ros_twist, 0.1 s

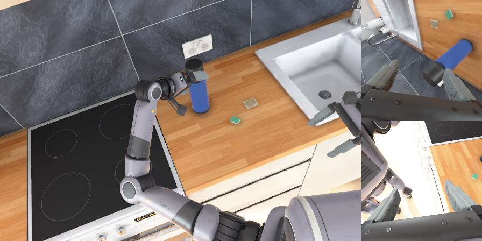R 385 98 280, -41 58 -70, 74 66 12, 94. L 453 524 302, 80 -25 -55, -23 71 -67, 94. Camera -154 147 1014, 49 38 -78, 43 -89 -16

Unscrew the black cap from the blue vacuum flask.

right_twist: {linear: {x: 0.078, y: 0.053, z: -0.094}, angular: {x: 0.47, y: 0.36, z: -0.55}}
right_gripper: {position: 0.094}
left_twist: {linear: {x: 0.126, y: 0.157, z: -0.074}, angular: {x: -0.49, y: -0.50, z: 0.19}}
left_gripper: {position: 0.094}
